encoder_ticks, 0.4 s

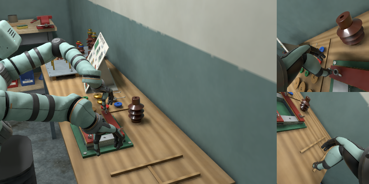R joints 48 136 -37 127 132 -37 14, 448 -373 951, 0 0 -100, 97 26 0, 53, tips 12 7 104, 18 72 105, 3 72 105. L joints 120 42 -94 98 -144 116 -94, 579 81 878, 0 0 -100, -71 -70 0, 39, tips 12 -12 104, 18 -63 105, 3 -64 106. Torso joints 123. Base. Camera 251 -1147 1493, 34 85 -40, 93 -37 -2
2595,3598,1625,3491,3550,1632,2203,53,12,7,104,18,72,105,3,72,105,3415,2527,976,3159,411,3373,977,39,12,-12,104,18,-63,105,3,-64,106,123,0,0,2048

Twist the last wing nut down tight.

2598,3599,1623,3491,3553,1631,2201,53,13,7,104,18,72,105,3,72,105,3415,2463,980,3063,414,3368,948,35,14,-17,104,18,-63,105,3,-64,106,123,0,0,2048
